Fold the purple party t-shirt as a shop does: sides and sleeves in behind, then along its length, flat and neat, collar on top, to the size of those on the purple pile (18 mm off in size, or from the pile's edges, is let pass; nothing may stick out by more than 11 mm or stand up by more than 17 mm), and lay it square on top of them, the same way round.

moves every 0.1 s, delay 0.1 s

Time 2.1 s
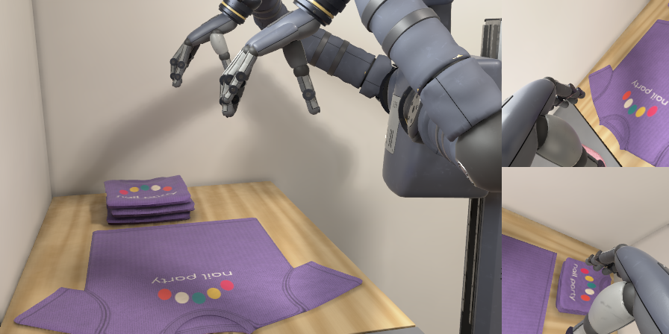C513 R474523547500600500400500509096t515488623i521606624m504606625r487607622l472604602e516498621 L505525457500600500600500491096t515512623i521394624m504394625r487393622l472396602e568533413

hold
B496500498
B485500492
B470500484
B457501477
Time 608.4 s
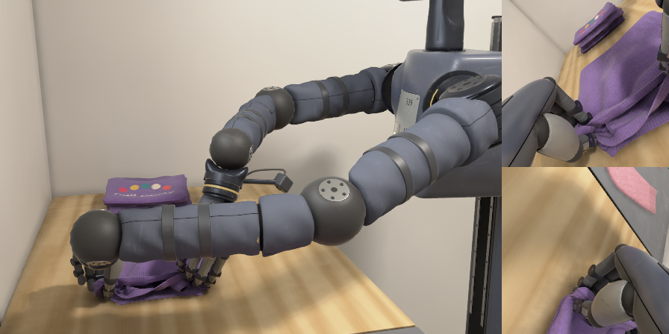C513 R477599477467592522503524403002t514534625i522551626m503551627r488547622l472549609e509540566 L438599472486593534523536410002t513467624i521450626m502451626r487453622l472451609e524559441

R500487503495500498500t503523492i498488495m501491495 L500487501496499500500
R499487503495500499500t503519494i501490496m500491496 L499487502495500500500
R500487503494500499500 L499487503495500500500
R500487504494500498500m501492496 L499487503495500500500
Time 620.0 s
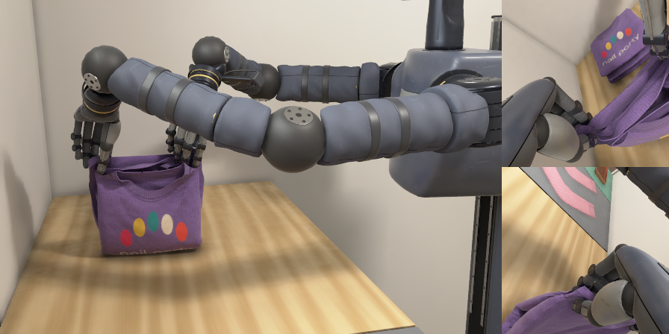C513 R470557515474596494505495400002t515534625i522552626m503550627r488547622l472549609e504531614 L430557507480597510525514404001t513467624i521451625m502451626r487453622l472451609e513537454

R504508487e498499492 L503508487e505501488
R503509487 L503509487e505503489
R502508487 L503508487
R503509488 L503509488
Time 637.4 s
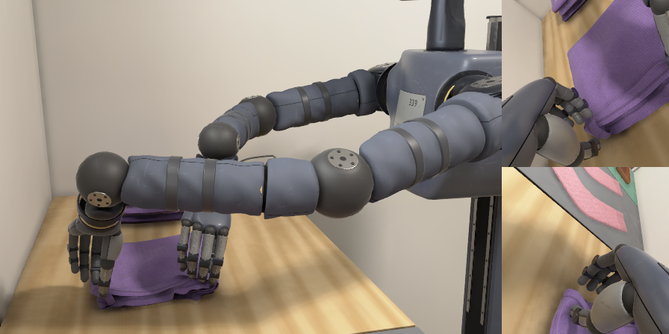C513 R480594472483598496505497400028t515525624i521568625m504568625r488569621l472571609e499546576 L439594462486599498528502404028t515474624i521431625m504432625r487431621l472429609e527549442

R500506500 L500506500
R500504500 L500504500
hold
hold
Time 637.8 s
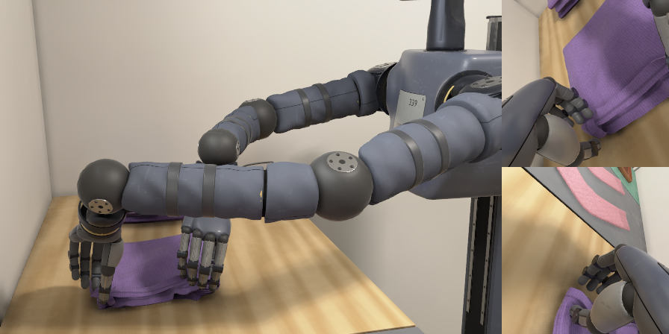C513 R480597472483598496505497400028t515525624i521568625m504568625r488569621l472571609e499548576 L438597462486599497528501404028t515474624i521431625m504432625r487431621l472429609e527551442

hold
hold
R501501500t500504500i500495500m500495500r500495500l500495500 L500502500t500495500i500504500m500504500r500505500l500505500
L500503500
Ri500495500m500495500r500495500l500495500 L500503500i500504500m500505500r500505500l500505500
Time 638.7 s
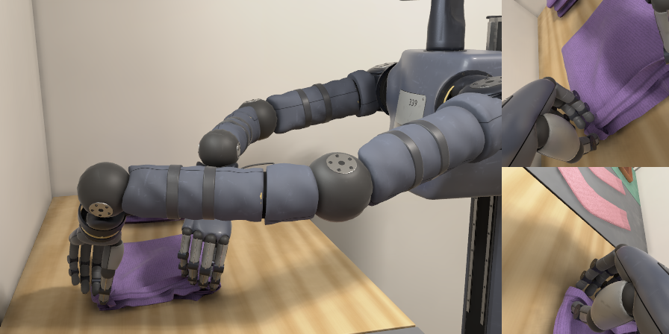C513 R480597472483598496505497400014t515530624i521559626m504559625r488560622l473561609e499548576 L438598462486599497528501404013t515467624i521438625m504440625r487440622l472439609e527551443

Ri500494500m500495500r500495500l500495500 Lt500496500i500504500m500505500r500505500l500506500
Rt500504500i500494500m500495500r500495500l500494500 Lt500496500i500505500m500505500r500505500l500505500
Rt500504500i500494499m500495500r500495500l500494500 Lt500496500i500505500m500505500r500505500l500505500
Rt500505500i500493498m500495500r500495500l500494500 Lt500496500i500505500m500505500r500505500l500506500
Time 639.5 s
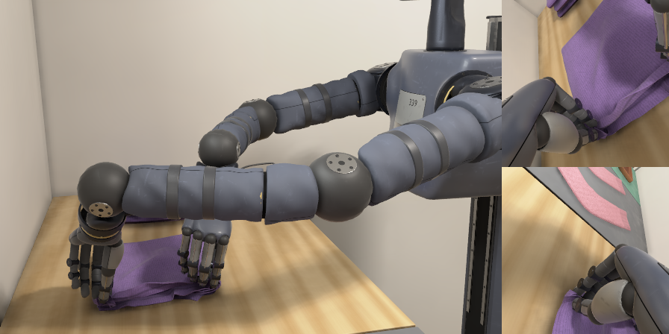C513 R480597472483598496505497400000t515535626i522550626m504549627r488548622l472549609e499548576 L438598462486599497528501404000t515462626i521447626m504451627r487453622l472451609e527551443

Rt503528488i498485493m501492495 Lt501483494i499509497m501506497
Rt504536483i497480491m501489494 Lt503470487i498514494m501509495
Lt505462481i497519491m501511494
hold
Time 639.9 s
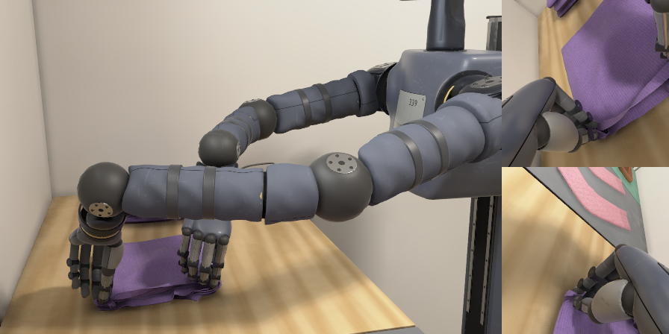C513 R480597472483598496505497400000t515538625i522550626m504548625r488547622l472549609e499548576 L438598462486599497528501404000t514460625i520449626m504452626r487453622l472451609e527551443

hold
hold
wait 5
R500499500 L501498500
R500497500 L501497500
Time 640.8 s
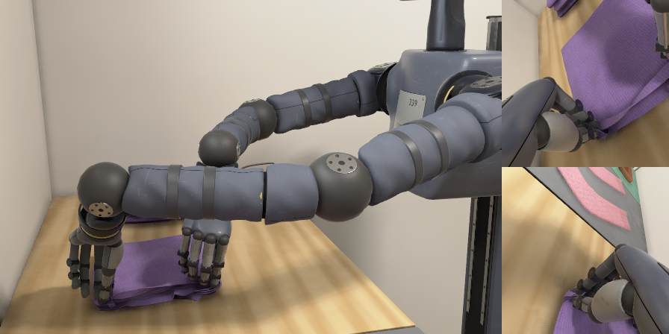C513 R480597472483598496505497400000t516538625i522550626m505548626r488547622l472549609e499548576 L438598462486599497528501404000t516460625i523449626m507452626r487453622l472451609e527551443

R500495500 L500495500499500500500
R500494501500500501500 L500493501499500501500
R500493501 L501492501
R500493500500501501500 L501491500500500501500
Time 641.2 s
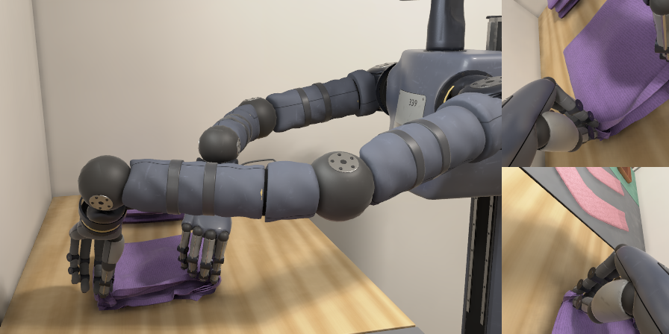C513 R480595472482598496505497400000t516538625i522550626m505548626r488547622l472549609e499547576 L439595462485599496528501404000t516460625i523449626m507452626r487453622l472451609e527550442

R500493500 L500491500500501501500
R500494500500500501500 L500493500
R500495500 L500495500500500501500
R500497500 L500496500
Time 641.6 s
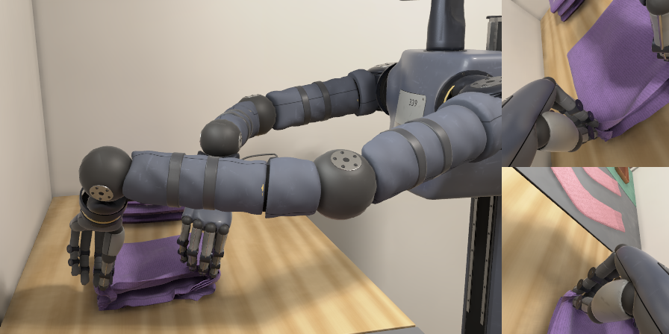C513 R479592472481598496504497400000t516538625i522550626m505548626r488547622l472549609e499545576 L439592462484599496528501404000t516460625i523449626m507452626r487453622l472451609e527550441

R500498500
hold
hold
hold
hold
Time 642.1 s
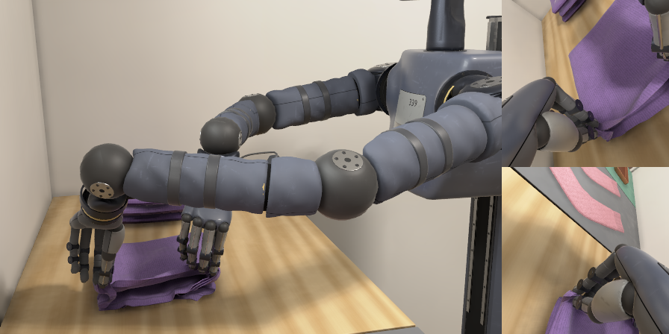C513 R479592472481598496504497400000t516538625i522550626m505548626r488547622l472549609e499545576 L439592462484599496528501404000t516460625i523449626m507452626r487453622l472451609e528549440

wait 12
R501502500499500501500 L500501500
R501504500e499498501 L501504500
R501506499499500502500e500500502 L501506499499500501500
R501507498e501503501 L500508498
R502508497499500502500 L501507497500500501500
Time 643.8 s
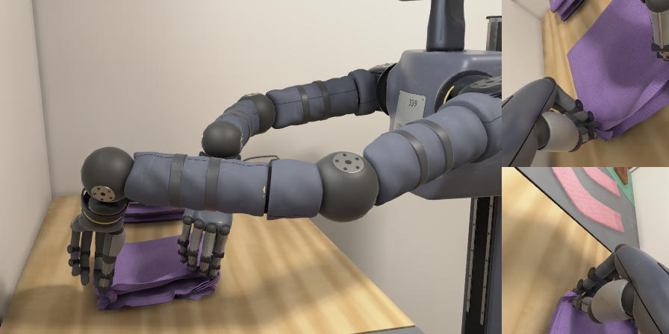C513 R480593472479598495504496400000t516538625i522550626m505548626r488547622l472549609e499545577 L439593462483598496528501404000t516460625i523449626m507452626r487453622l472451609e528550440

R502506496499500503500 L501506497500500501500
R502504495498500502500 L501504495499500501500
R502502494498500501500 L501502494498500501500
R502502493498500501500 L502501492
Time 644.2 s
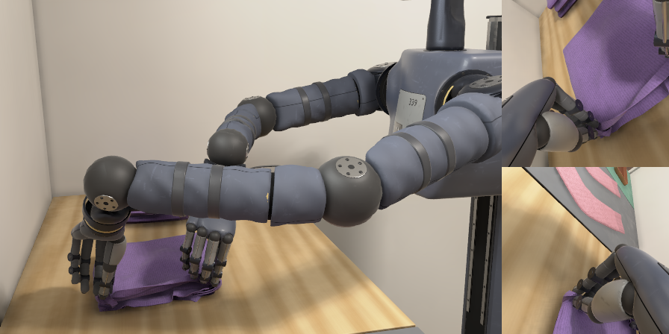C513 R480596470476597493505494400000t516538625i522550626m505548626r488547622l472549609e499547576 L439596460482598495528500404000t516460625i523449626m507452626r487453622l472451609e529552439

R502501492498500501500 L502501491498500500500
R503501490497500501500 L503501490498500500500
R503501489 L503501489498500500500
R502501490498500500500 L503501489
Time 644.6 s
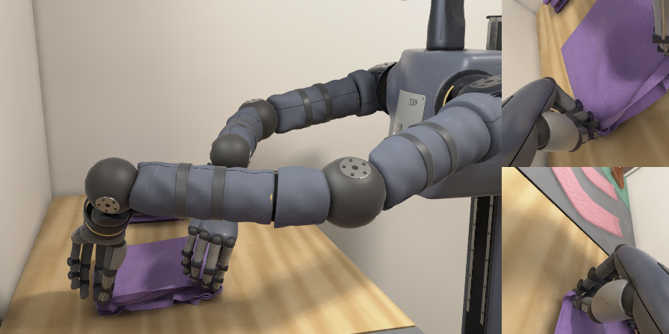C513 R481596466475596490505491401000t516538625i522550626m505548626r488547622l472549609e500548574 L440596456481598492528498404000t516460625i523449626m507452626r487453622l472451609e530552437

R502500490498500501500 L502500491499500501500
R502500492 L501500493
R501500495499500500500 L501500495499500500500
hold
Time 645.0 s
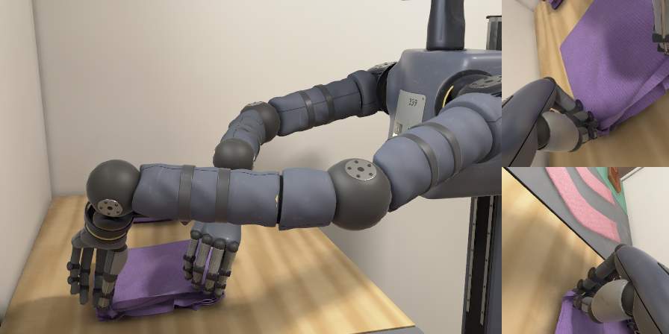C513 R482597462474596488505489401000t516538625i522550626m505548626r488547622l472549609e501549571 L441596452480598491528497404000t516460625i523449626m507452626r487453622l472451609e531552436

hold
L500499500
hold
hold
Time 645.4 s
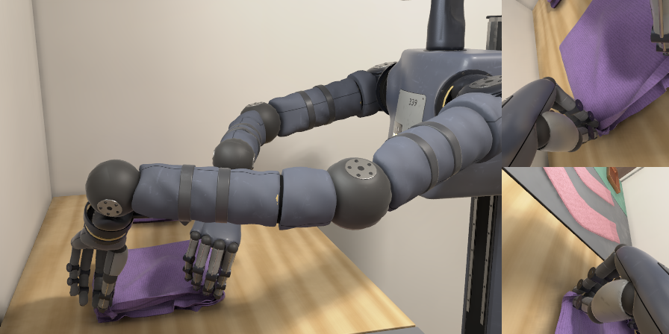C513 R482597462474596487505488401000t516538625i522550626m505548626r488547622l472549609e501549570 L441596452481598490528496404000t516460625i523449626m507452626r487453622l472451609e531551436

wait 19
R501499498499500500500 L501500498
R502499495498500500500 L502500495499500500500
R502500491497500500500 L502500491498500501500
R503500488496500501500 L503500488497500501500
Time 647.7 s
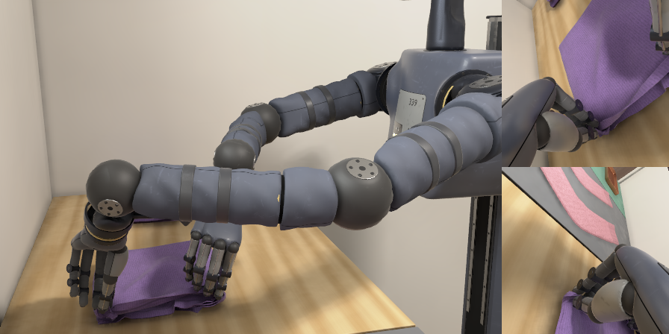C513 R482596460474596485505486401000t516538625i522550626m505548626r488547622l472549609e501549570 L441596450481598489528495404000t516460625i523449626m507452626r487453622l472451609e532551435

R503500486495500501500 L504500486497500501500e504497492
R503500484495500501500 L504500484496500501500e506495491
R504500483494501501500 L504500482496500501500
R505500482494501500500 L504500481497501501500
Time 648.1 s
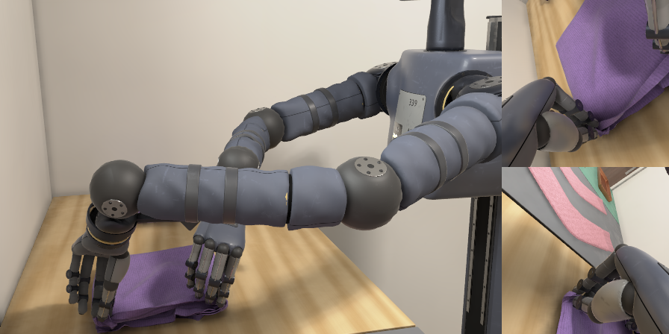C513 R484596453473594479505479402000t516538625i522550626m505548626r488547622l472549609e503552567 L443596444479596484528490405000t516459625i523449626m507452626r487453622l472451609e534550432

R505500481494500500500 L505500480497501501500
R505500480494500501500e506502486 L504500480497500501500
R504500484494501501500e505503491 L504500483497500501500
R502499489495501501500 L503499489497500501500
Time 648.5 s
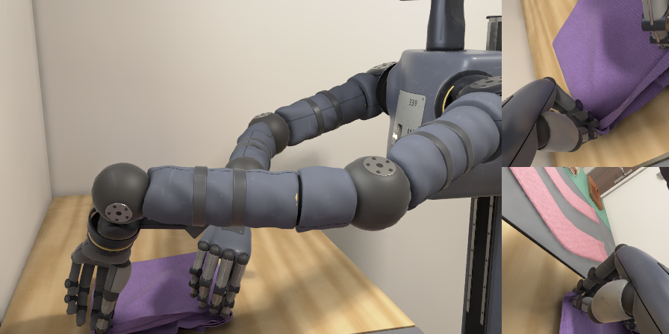C513 R486596445473592471504471404000t516538625i522550626m505548626r488547622l472549609e506554562 L445597435478595480528487405000t516459625i523449626m507452626r487453622l472451609e536550430

R501495495 L501495496498500501500
R500490500 L500490500
R499484503501500501500 L500483503
R499480504502500501500 L500480504
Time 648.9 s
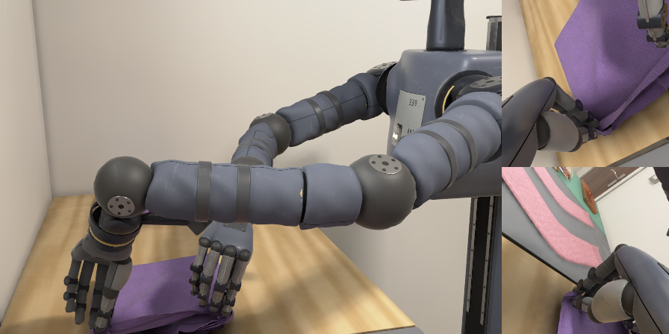C513 R486594443472590468504468405000t516538625i522550626m505548626r488547622l472549609e507554560 L445594433477595478528485405000t516459625i523449626m507452626r487453622l472451609e537549428

R500478505503500500500 L499479505
R500481505 L499480506
R499482506502499500500 L499482507501500499500
R498483507503499500500 L498483507
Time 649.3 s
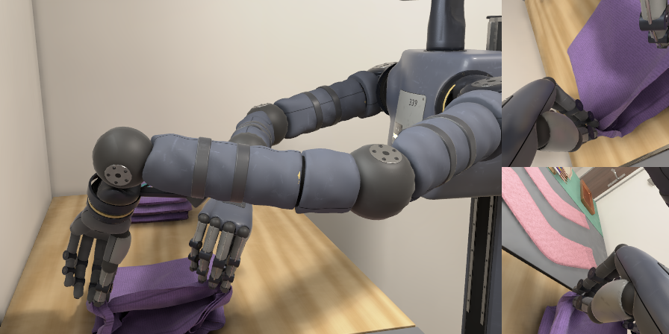C513 R486585445472591471504471404000t516538625i522550626m505548626r488547622l472549609e505549561 L445585435477595478528485405000t516459625i523449626m507452626r487453622l472451609e537545428

R498483508503500500500 L498484508502500500500
R498484508503500500500e495479503 L498484508
R498484508503500500500e495474505 L498484509501500500500
R498485509503500500500e496479505 L498485509501500499500
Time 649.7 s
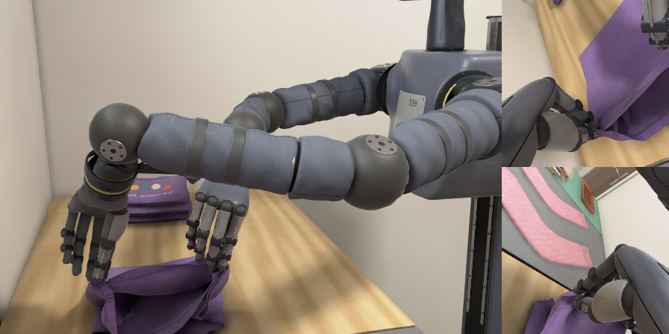C513 R485578448471593475505475403000t516538625i522550626m505548626r488547622l472549609e503542563 L444578439477595480528487405000t516459625i523449626m507452626r487453622l472451609e535542429

R498486510503500499500 L498485510502500499500
R498485510503500499500 L498486510502500500500
R498485510503500499500 L498486511502500500500
R498486511503500500500 L498485511502500500500
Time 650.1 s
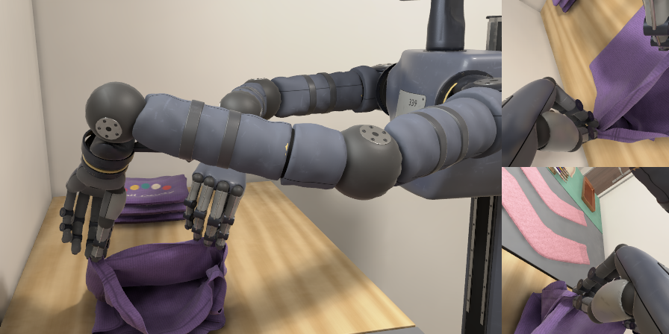C513 R484572453472594479505480402000t516538625i522550626m505548626r488547622l472549609e501535565 L443572443478596483528489405000t516459625i523449626m507452626r487453622l472451609e533540431

R498486511503500499500 L498486511
R497486512503500499500e498483507 L498487512501500500500
R497487512503500500500e498479507 L498487513502500500500
R497488512503499500500e499481509 L497487513502500500500
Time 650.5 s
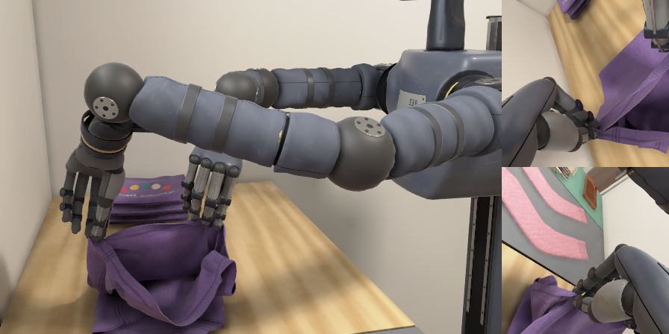C513 R483566458473595483504484401000t516538625i522550626m505548626r488547622l472549609e500530568 L442566448478596485528492404000t516459625i523449626m507452626r487453622l472451609e531537432

R498489513503500499500e499488508 L497488513502500500500e497493506
R498489513503500499500 L497489513503500500500e497493504
R497488513503500499500 L497488513503500500500
R497489514503500500500 L498490514502500500500
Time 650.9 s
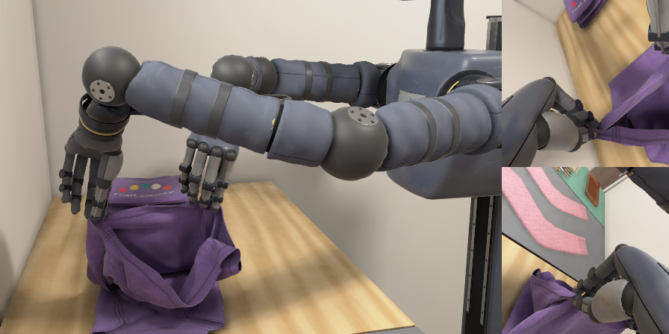C513 R482561463474596487505488401000t516538625i522550626m505548626r488547622l472549609e500524572 L440561454478597489528495404000t516459625i523449626m507452626r487453622l472451609e530534435

R497489515503500500500 L497490514502500500500
R497489515503500499500 L497490514503500500500
R497491515503500499500 L497490515503500500500
R497492515503500500500 L497491516503500500500
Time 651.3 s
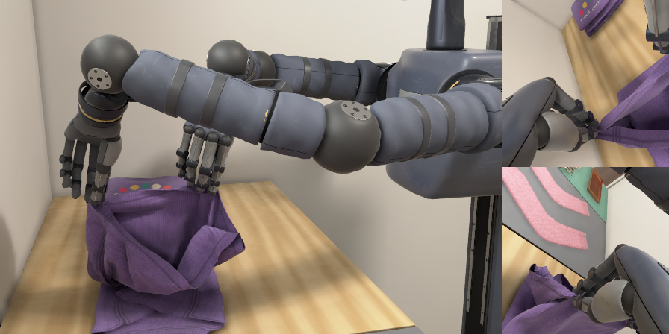C513 R480556470474596491505492400000t516538625i522550626m505548626r488547622l472549609e499521576 L439557460478597492528499404000t516459625i523449626m507452626r487453622l472451609e528533437

R496492515502500500500 L497492515503500500500
R497493515502500499500 L497494515
R497494516 L497494516502500500500
R497494516 L497494516503500500500
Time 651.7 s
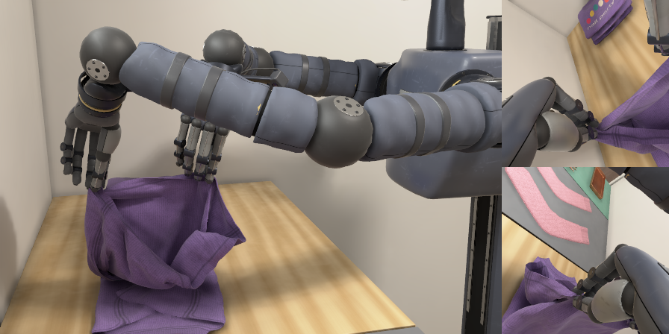C513 R479553476475597494505496400000t516538625i522550626m505548626r488547622l472549609e498519580 L438553467478597496528502404000t516459625i523449626m507452626r487453622l472451609e526532440

R497494517 L497494516503500500500
R497495517500500499500 L497495516503500500500
R496496517 L496496516503500501500
R496497516 L496497517503500501500
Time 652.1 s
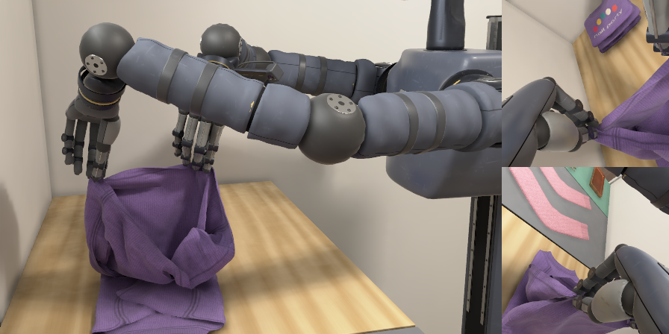C513 R477551484476597494505495400000t516538625i522550626m505548626r488547622l472549609e497519587 L436551474478598500528507404000t516459625i523449626m507452626r487453622l472451609e524531443

R497497515e500497514 L497497515502500500500
R498497513 L498497512502500500500
R498498510500500499500 L499498509
R499499506 L499499506501500500500
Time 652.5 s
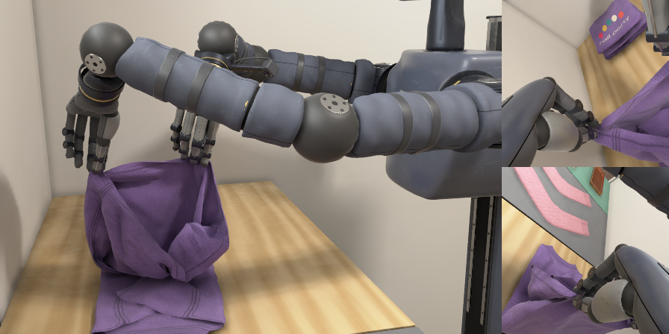C513 R476550490476597494505495400000t516538625i522550626m505548626r488547622l472549609e497518593 L435550480478597503528510405000t516459625i523449626m507452626r487453622l472451609e522531446

R499500503 L499500503
hold
R500500500
hold
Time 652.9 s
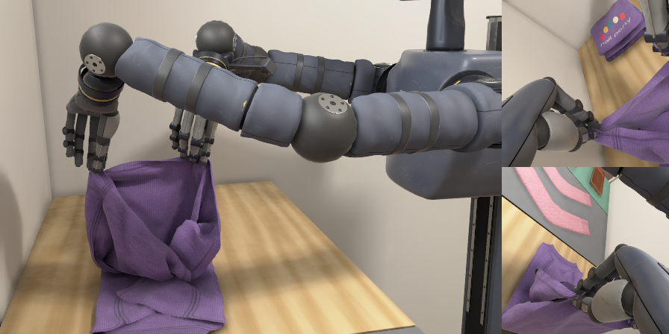C513 R475550491477597494505495400000t516538625i522550626m505548626r488547622l472549609e497519594 L434550481478597504528510405000t516459625i523449626m507452626r487453622l472451609e522531447

hold
hold
hold
hold
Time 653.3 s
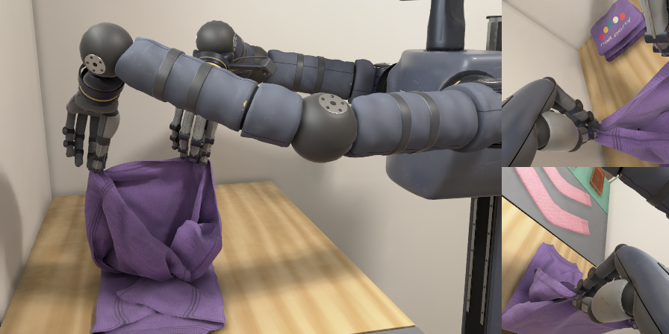C513 R475550491477597494504495400000t516538625i522550626m505548626r488547622l472549609e497519594 L434550481478597504528510405000t516459625i523449626m507452626r487453622l472451609e522531447

hold
hold
hold
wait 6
R500500502 L500500503
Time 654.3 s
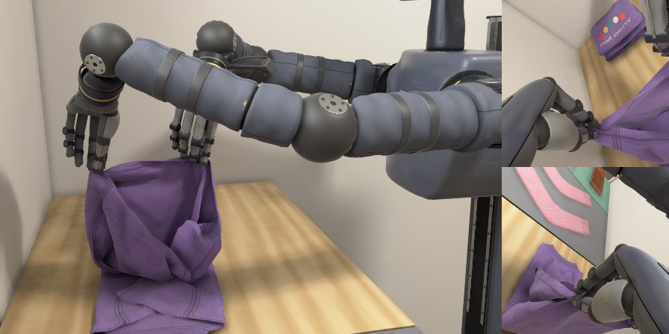C513 R475550491477597494505495400000t516538625i522550626m505548626r488547622l472549609e497519594 L434550481478597504528510405000t516459625i523449626m507452626r487453622l472451609e522531447

R499500505 L499500505
R498499508 L499500509501500501500
R498499511 L498499511502500501500
R498500512501500499500e500501507 L498500513502500501500e499500502
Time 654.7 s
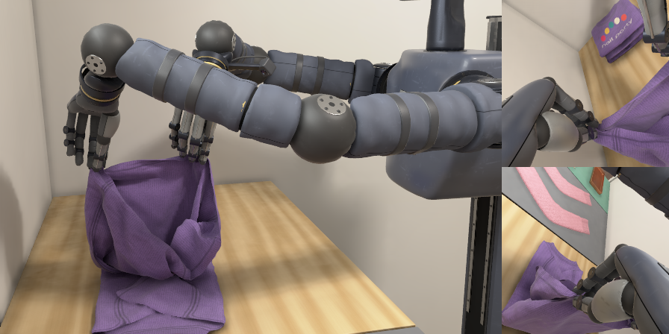C513 R475550493476597494504495400000t516538625i522550626m505548626r488547622l472549609e497519596 L434550484477597505528511405000t516459625i523449626m507452626r487453622l472451609e521532448

R498501514e500502510 L497501515502500501500
R497501515e501500514 L497501515502500501500
R497501515500500499500 L497500515502500502500
R497500514 L498501515502500502500
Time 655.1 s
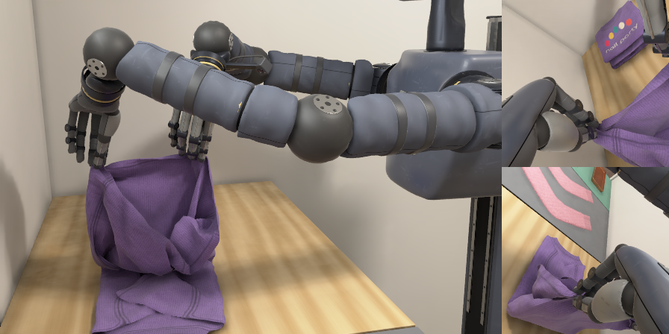C513 R474550499477597495504496400000t516538625i522550626m505548626r488547622l472549609e497519601 L432550490475597508528514405000t516459625i523449626m507452626r487453622l472451609e521532449

R497501514501499499500 L498501515502500501500
R497501514 L497501514502500501500
R497501514500500499500 L497501514502500502500
R497501515 L497502515502500502500
